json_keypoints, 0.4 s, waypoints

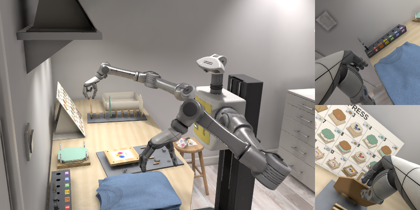R 660 -712 161, 0 0 -100, 100 -5 0, 15, tips 16 34 134, 26 65 135, 7 67 135, -11 43 71. L 489 463 230, 0 0 -100, -100 0 0, 104, tips 9 10 133, 25 -112 135, 7 -113 135, -11 -113 131. Base. Camera 777 1434 772, -26 -92 -30, -96 26 2
{"right": {"points": [659.6, -712.3, 281.2, 641.9, -711.4, 161.2, 677.3, -713.2, 161.2], "thumb": [15.9, 34.3, 134.2], "index": [26.1, 64.9, 135.1], "middle": [6.9, 67.0, 135.0], "ring": [-11.1, 43.2, 71.2]}, "left": {"points": [489.7, 463.4, 349.8, 427.6, 463.3, 229.9, 551.3, 463.3, 229.7], "thumb": [8.8, 9.9, 133.1], "index": [24.9, -112.5, 134.8], "middle": [6.5, -112.6, 135.3], "ring": [-11.4, -113.2, 131.3]}, "base": [0.0, 0.0, 0.000]}

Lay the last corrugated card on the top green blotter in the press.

{"right": {"points": [659.4, -711.2, 272.1, 648.3, -711.2, 152.1, 671.1, -712.4, 152.1], "thumb": [17.3, 40.7, 134.1], "index": [26.1, 59.1, 134.9], "middle": [6.9, 59.7, 135.0], "ring": [-11.1, 43.7, 70.6]}, "left": {"points": [489.9, 462.9, 350.1, 427.8, 462.6, 230.2, 551.5, 462.6, 229.9]}, "base": [0.2, 0.0, 0.000]}
